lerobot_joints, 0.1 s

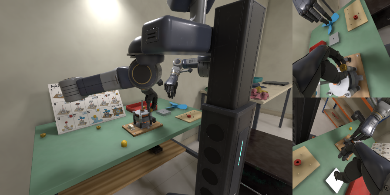R joints 73 96 -91 112 130 -76 -76, 319 -194 151, 0 0 -100, -34 94 0, 40, tips 15 19 124, 24 74 125, 6 74 125, -10 41 66, -21 39 59. L joints 39 78 -89 134 67 -72 24, 283 29 116, 2 12 -99, -33 94 11, 17, tips 15 -28 124, 23 -60 125, 6 -60 125, -10 -40 64, -21 -40 58. Torso joints 527. Base. Camera -312 503 388, 78 -58 -26, -60 -80 -2
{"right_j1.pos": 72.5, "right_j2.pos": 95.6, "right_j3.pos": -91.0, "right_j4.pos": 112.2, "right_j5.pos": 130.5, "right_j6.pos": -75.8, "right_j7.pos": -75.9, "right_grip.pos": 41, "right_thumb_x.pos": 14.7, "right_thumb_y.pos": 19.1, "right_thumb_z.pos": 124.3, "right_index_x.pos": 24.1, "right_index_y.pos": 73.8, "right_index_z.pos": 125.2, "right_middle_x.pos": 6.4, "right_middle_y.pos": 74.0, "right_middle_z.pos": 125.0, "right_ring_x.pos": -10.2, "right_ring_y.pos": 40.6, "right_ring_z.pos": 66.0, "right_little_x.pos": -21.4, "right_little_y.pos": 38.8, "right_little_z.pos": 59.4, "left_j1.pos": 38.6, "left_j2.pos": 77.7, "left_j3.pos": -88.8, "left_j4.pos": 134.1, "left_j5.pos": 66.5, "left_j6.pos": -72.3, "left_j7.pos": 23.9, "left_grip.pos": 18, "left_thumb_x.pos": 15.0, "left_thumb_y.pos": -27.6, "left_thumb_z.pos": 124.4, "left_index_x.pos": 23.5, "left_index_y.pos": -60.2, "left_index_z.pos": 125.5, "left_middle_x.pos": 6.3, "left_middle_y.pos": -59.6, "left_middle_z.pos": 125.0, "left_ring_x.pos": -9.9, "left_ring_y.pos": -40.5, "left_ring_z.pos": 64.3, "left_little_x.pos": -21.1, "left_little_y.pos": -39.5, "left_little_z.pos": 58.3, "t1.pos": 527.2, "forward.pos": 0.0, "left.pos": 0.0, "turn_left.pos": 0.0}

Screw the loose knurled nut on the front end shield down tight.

{"right_j1.pos": 72.5, "right_j2.pos": 95.8, "right_j3.pos": -90.7, "right_j4.pos": 112.2, "right_j5.pos": 130.7, "right_j6.pos": -75.9, "right_j7.pos": -75.8, "right_grip.pos": 41, "right_thumb_x.pos": 14.8, "right_thumb_y.pos": 19.1, "right_thumb_z.pos": 124.3, "right_index_x.pos": 24.1, "right_index_y.pos": 73.8, "right_index_z.pos": 125.2, "right_middle_x.pos": 6.4, "right_middle_y.pos": 74.1, "right_middle_z.pos": 125.0, "right_ring_x.pos": -10.3, "right_ring_y.pos": 40.5, "right_ring_z.pos": 65.1, "right_little_x.pos": -20.6, "right_little_y.pos": 39.0, "right_little_z.pos": 59.6, "left_j1.pos": 40.9, "left_j2.pos": 86.7, "left_j3.pos": -91.4, "left_j4.pos": 128.2, "left_j5.pos": 86.7, "left_j6.pos": -59.9, "left_j7.pos": -7.1, "left_grip.pos": 2, "left_thumb_x.pos": 16.9, "left_thumb_y.pos": -48.6, "left_thumb_z.pos": 117.6, "left_index_x.pos": 22.5, "left_index_y.pos": -49.2, "left_index_z.pos": 121.5, "left_middle_x.pos": 5.3, "left_middle_y.pos": -50.6, "left_middle_z.pos": 121.0, "left_ring_x.pos": -9.9, "left_ring_y.pos": -40.5, "left_ring_z.pos": 61.3, "left_little_x.pos": -21.0, "left_little_y.pos": -39.5, "left_little_z.pos": 56.3, "t1.pos": 525.2, "forward.pos": 0.0, "left.pos": 0.0, "turn_left.pos": 0.0}
